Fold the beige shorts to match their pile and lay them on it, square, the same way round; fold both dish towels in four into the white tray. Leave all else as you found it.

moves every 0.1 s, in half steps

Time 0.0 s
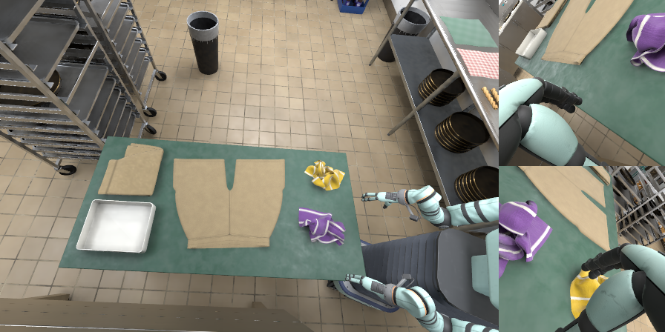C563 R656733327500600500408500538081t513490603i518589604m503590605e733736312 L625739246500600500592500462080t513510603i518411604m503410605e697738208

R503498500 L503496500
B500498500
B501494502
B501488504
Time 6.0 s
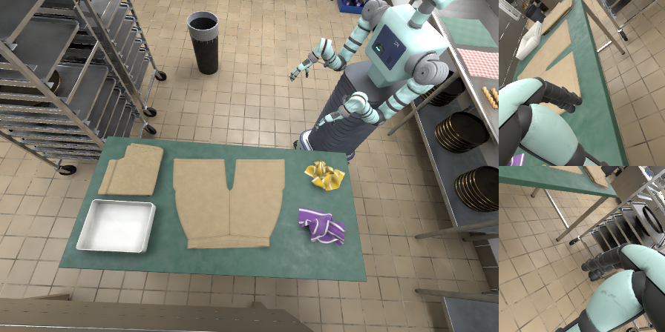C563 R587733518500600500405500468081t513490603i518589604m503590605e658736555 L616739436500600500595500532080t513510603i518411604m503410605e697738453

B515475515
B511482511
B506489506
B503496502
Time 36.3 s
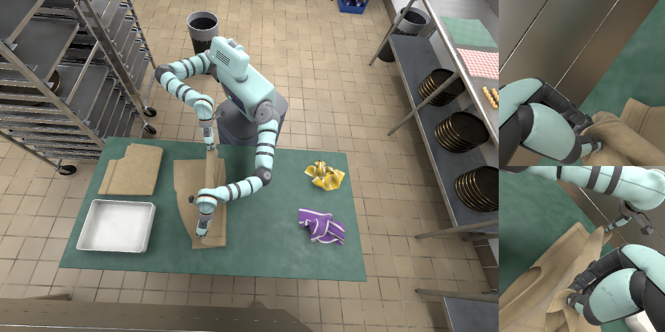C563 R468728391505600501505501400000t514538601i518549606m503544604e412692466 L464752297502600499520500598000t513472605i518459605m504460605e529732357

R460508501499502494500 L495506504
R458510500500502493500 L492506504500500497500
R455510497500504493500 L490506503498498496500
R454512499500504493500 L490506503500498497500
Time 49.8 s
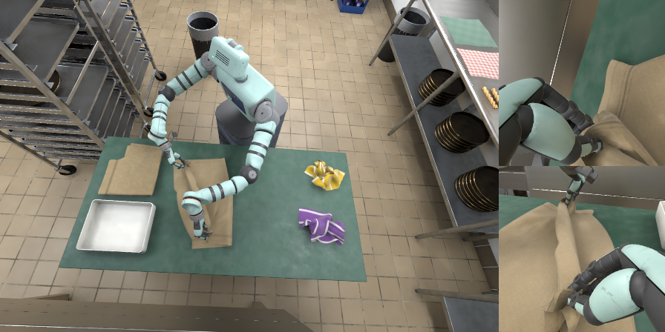C563 R429769386570571496494500400000t514538602i519548605m503544604e398743485 L465769297543590494512500599000t513472605i518459605m504460605e514737361

R489508505 L496500502500500497500
hold
hold
hold
hold
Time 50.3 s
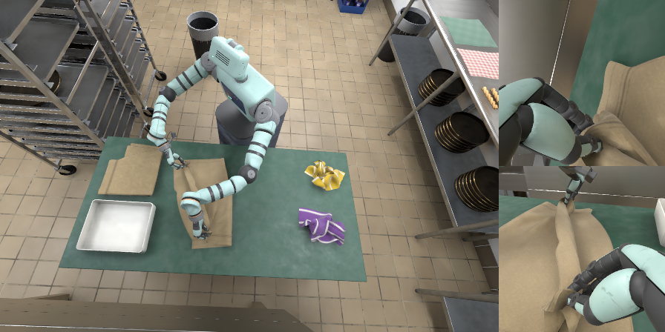C563 R428770386571571495494500400000t514538602i519548605m503544604e398745485 L464769297544590494512500599000t513472605i518459605m504460605e513737361

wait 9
Rm501491495 Lt504465483i496522488
Rt501514493i498486494m501498498 Lt503474489i498513494m500503497
Rt499492501i499503499m500511501 Lt501496498i500492501m500486501
Rt498475503i499517500m500518501 Lt500514500i500477501m500475501
Rt499471503i500520500m500522500 Lt500519500i500473500m500478500
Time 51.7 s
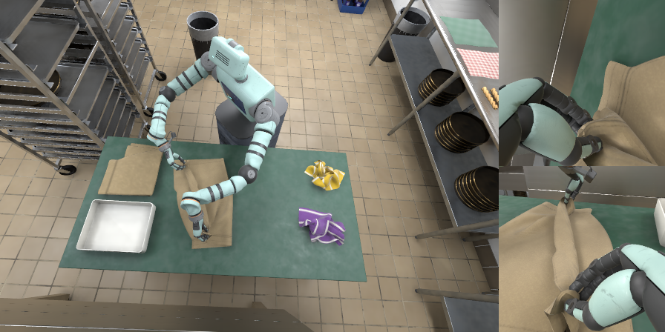C563 R428770386570571495494500400017t513527604i517556605m503557605e398745485 L464769297544590494512500599017t513476604i518447606m503444606e513737361

Rt500475502i500518500m500516500 Lt500522500i499476498m500485499
Rt500489500i500508500 Lt500511500i500489499m500491499
Ri500502500m500502500 Lt500503500m500495500
Li500501500
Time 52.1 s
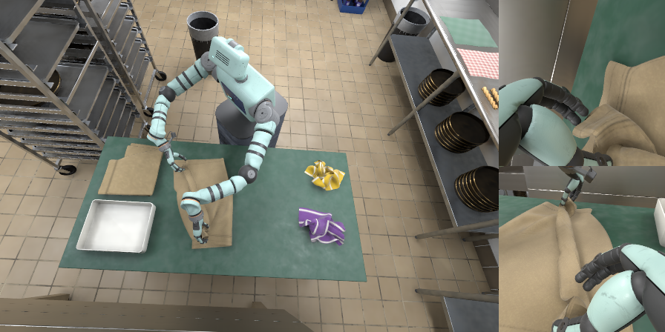C563 R428770386570571495494500400046t513510604i518569605m503568605e398745485 L464770297544590494512500599047t513491605i518431605m503432605e513737361

Ri500499500 Li500501500
Lt500499500
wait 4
R495496504 L497496505
R488496504 L492496504
R483496503 L489494505
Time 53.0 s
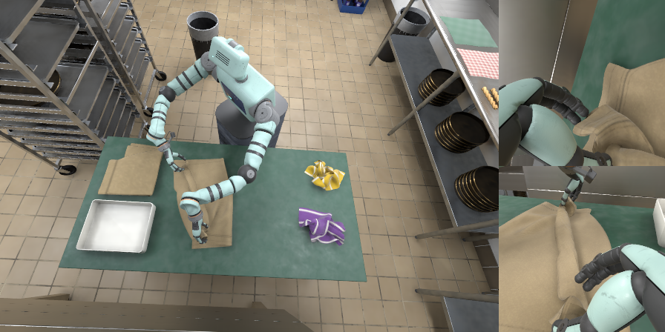C563 R426769386570571495494500400046t513510604i518568605m503568605e398744485 L463770297544590494512500599045t513490605i518432605m503432605e511737361

R482496502 L487494505
R480494503 L485492504500500503500
R480492503 L485492504
R480490503 L485490507
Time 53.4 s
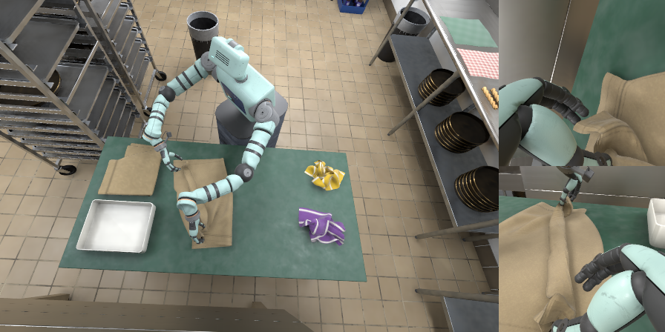C563 R422769386570571495494500400046t513510604i518568605m503568605e398744485 L460769297543590495512500599045t513490605i518432605m503432605e508735362

R480490503 L485488507
R482490504500502503500 L488488506
R484488506501502508500 L488488506500500503500
R487484505500500510500 L488486506501500506500
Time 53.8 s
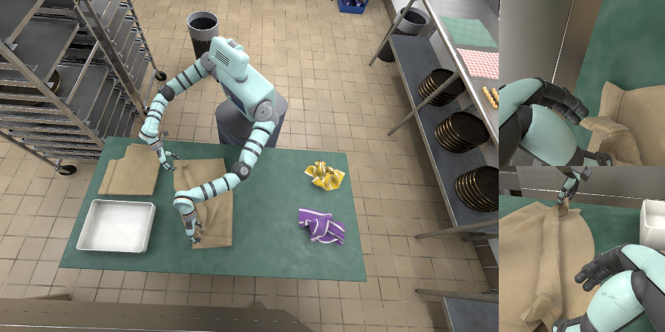C563 R417767386569573495493500400046t513510604i518568605m503568605e397742485 L456767297542590495512500599045t513490605i518432605m503432605e504733364

R487480505500500510500 L488482506500500507500
R487478505500500510500 L491480506500500507500
R488476504500500510500 L491478506501500506500
R488472504502500511500 L491476506501500506500
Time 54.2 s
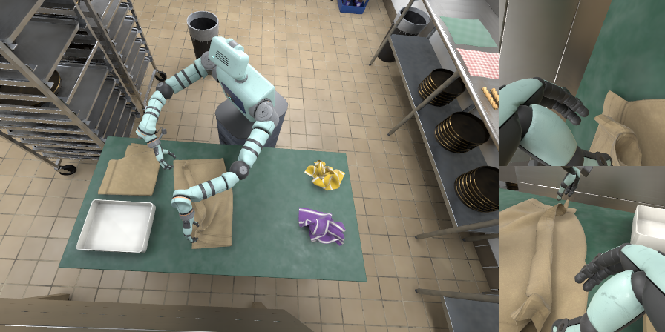C563 R414763387563578495493500400046t513510604i518568605m503568605e395738485 L453764297538592495512500599045t513490605i518432605m503432605e503731364

R489470505502500511500 L493474507501500506500
R492468504500500510500 L494472508501500506500
R492470504499500509500 L495472507499500504500
R494470505500500507500 L497474505499500504500
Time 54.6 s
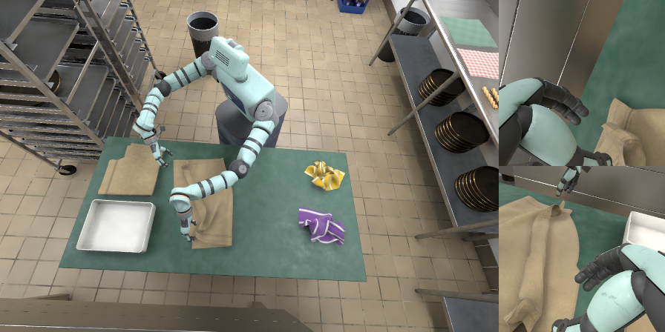C563 R411758387557582496493500400046t513510604i518568605m503568605e394733485 L451759298534594496512500599045t513490605i518432605m503432605e502729364

R497470505501500508500 L497474505
R498470503501500508500 L498474506500500503500
R499472502500500507500 L500476507501500506500
R500476503498500506500 L501478506
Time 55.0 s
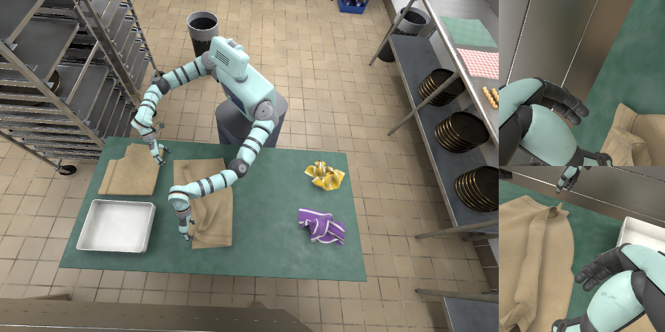C563 R410752387552586496493500400046t513510604i518568605m503568605e393728484 L450754298531595496512500599045t513490605i518432605m503432605e501727364

R500478503499500504500 L502480504500500503500
R499486504500500503500
L502492504
hold
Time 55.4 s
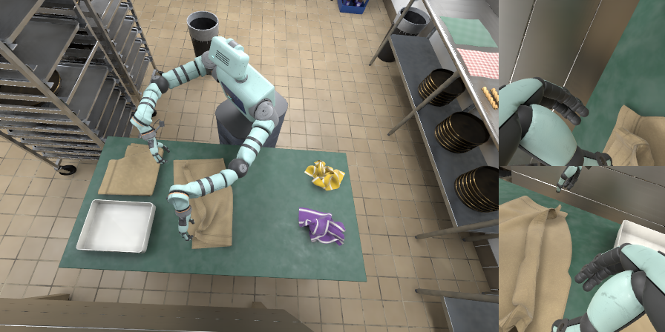C563 R410750387550587496493500400046t513510604i518568605m503568605e393726485 L450752298530595497512500599045t513490605i518432605m503432605e501726364

R502496501
hold
hold
hold
L505496506
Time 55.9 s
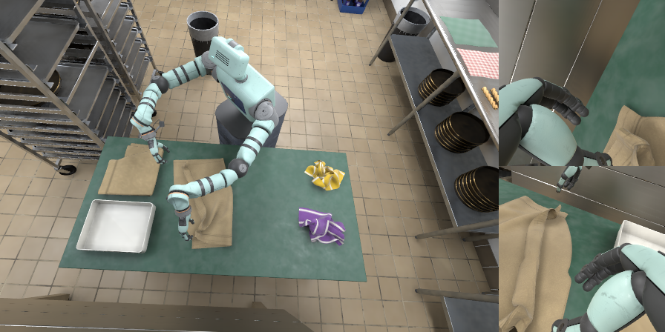C563 R410749387550587496493500400046t513510604i518568605m503568605e393726484 L450752298530595497512500599045t513490605i518432605m503432605e501726364

hold
hold
hold
R521496498499498504500t500495500i500505500m500505500 L511498515499498504500t500505500i500495500m500495500
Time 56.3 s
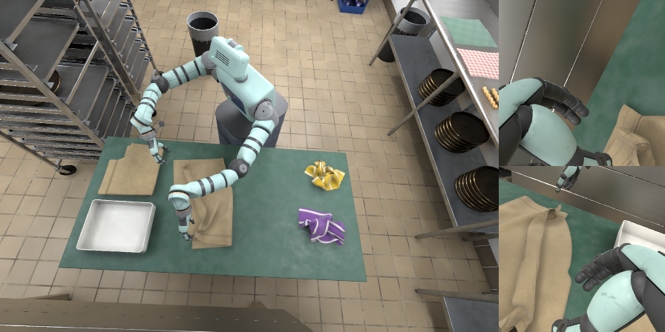C563 R410749387550587496493500400046t513510604i518568605m503568605e393726484 L450752298530595497512500599045t513490605i518432605m503432605e502726363

R543498494500494510500t500490500i500511500m500511500 L520498527500496507500t500511500i500489500m500489500e533522489
R557500489501492513500t500489500i500512500m500512500 L528500533500494510500t500512500i500488500m500489500
R563502488500490514500e513488475 L532500535502492511500i500492500m500492500
R566506486498490516500 L532504538502492511500
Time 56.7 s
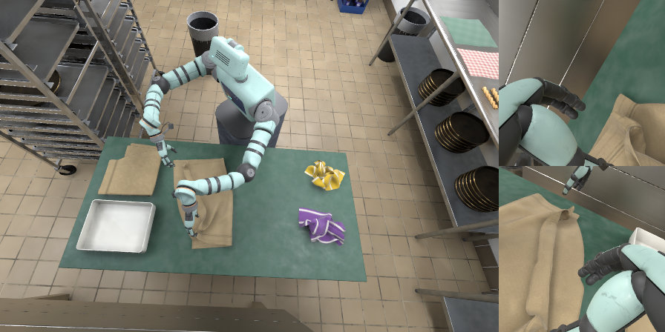C563 R421750385542591499499499400067t513500604i518580606m503579605e395724481 L455753304523597497508501600067t513501605i518420605m503421605e511733361

R566510486498490516500t500498500 L533508540501492513500
R568514487500488517500 L534510542501492516500
R565518488499486519500 L536514543503490517500
R563520488498486520500 L533516543501490516500
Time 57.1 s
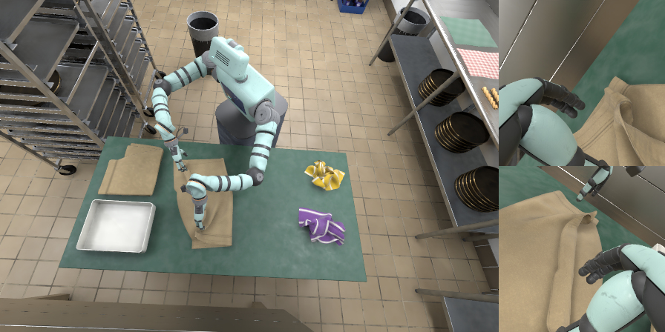C563 R435754381529596502508499400070t512498604i518581606m503580605e400723474 L462756313512599499502501600070t513502605i518419605m503420605e522742360

R556524491498488520500 L530518541501490516500e542528503
R545528493498488520500 L525522540502490514500e541524505
R539530493499488519500 L522526538502490514500
R532536496498492516500 L517532534501492513500
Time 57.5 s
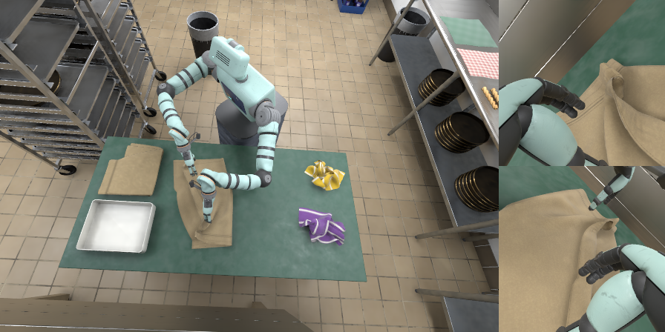C563 R446761378514599503518500402070t512498604i518581606m503581605e405723468 L467761321500600499494501600070t513502605i518419605m503420605e532748361

R527540497497494515500 L514540532500494510500
R520544500496496512500 L512544528500496507500
R517546500497496510500 L511546523501496506500
R512542501499496509500 L509542519501496506500
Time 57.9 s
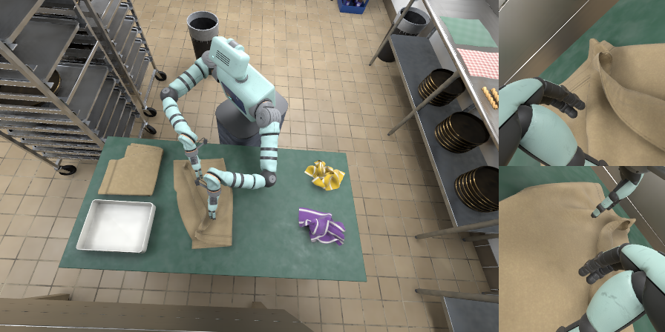C563 R450772377504600501521500402070t512498604i518581606m503581605e408727465 L470772326494600499490500600070t513502605i518419605m503420605e539755364

R507534500497498508500 L508534516501496506500
R503516502 L505518511
R502504504499500502500
hold
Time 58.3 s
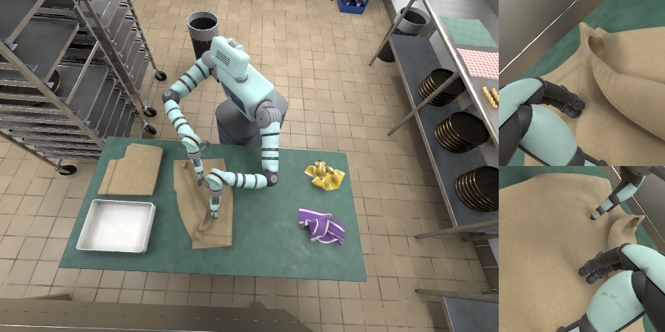C563 R451777377500600500522500403070t512498604i518581606m503581605e409730465 L471777328491600499489500599070t513502605i518419605m503420605e542758366

hold
L500496503
hold
L499496502
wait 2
